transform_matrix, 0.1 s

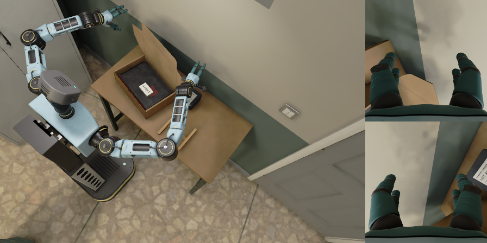R 687 -293 301, 86 19 -47, -46 -10 -88, 112, tips 19 -66 131, 19 66 131, -19 66 131, -19 -66 131. L 684 294 301, 87 -18 -47, 46 -10 88, 112, tips 19 66 131, 19 -66 131, -19 -66 131, -19 66 131. Base. Camera -48 -627 1486, 35 17 -92, 62 -77 10
right matrix: 0.213 -0.457 0.863 0.687 -0.977 -0.100 0.189 -0.293 0.000 -0.884 -0.468 0.301; gripper: 0.112; thumb: 0.019 -0.066 0.131; index: 0.019 0.066 0.131; middle: -0.019 0.066 0.131; ring: -0.019 -0.066 0.131
left matrix: 0.207 0.457 0.865 0.684 0.978 -0.095 -0.183 0.294 -0.001 0.885 -0.467 0.301; gripper: 0.112; thumb: 0.019 0.066 0.131; index: 0.019 -0.066 0.131; middle: -0.019 -0.066 0.131; ring: -0.019 0.066 0.131
base: 0.000 0.000 0.000

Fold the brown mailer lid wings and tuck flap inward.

right matrix: 0.213 -0.456 0.864 0.672 -0.977 -0.100 0.188 -0.285 0.001 -0.884 -0.467 0.303
left matrix: 0.206 0.457 0.865 0.669 0.978 -0.096 -0.183 0.286 -0.001 0.885 -0.466 0.303; gripper: 0.111
